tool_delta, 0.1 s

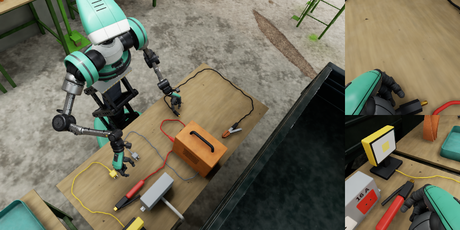R -108 1284 420, 58 80 -13, -45 18 -87, 27, tips 14 17 125, 15 76 125, 7 44 74, -10 40 66, -22 39 59. L 161 1380 900, 11 81 -58, -68 -37 -64, 25, tips 15 -19 125, 15 -75 125, 6 -43 74, -10 -40 66, -21 -39 60. Base. Camera 2281, 8 85 52, 100 -10 0

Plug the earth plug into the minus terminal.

R500500500500500500501t500500500i500501500m500500499r500500500l501500500 L493497520500500500499t500500500i500500500m500500500r500500500l500501499 B500500500
